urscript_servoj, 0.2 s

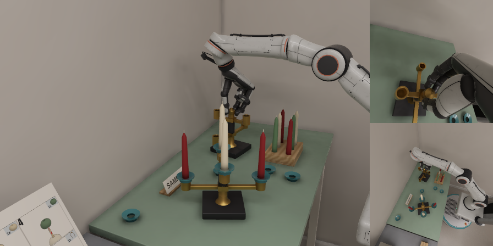R joints 2 46 45 -67 123 71, 738 -114 185, 10 16 -98, -45 -87 -18, 21, tips 22 44 176, 34 87 178, 8 86 178, -14 61 79, -31 60 72. Torso joints 368. Base. Camera 111 1088 627, 55 -76 -34, -82 -58 -3
servoj([0.0401, 0.8054, 0.7836, -1.1712, 2.1494, 1.2355])
rq_move(215)
set_thumb([0.022, 0.044, 0.176])
set_index([0.034, 0.087, 0.178])
set_middle([0.008, 0.086, 0.178])
set_ring([-0.014, 0.061, 0.079])
set_little([-0.031, 0.060, 0.072])
set_torso([0.368])
set_base([0.000, 0.000, 0.0000])

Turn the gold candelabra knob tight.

servoj([0.0381, 0.8167, 0.7594, -1.1829, 2.1777, 1.2007])
set_thumb([0.022, 0.043, 0.176])
set_ring([-0.014, 0.062, 0.079])
set_base([0.000, 0.000, 0.0002])
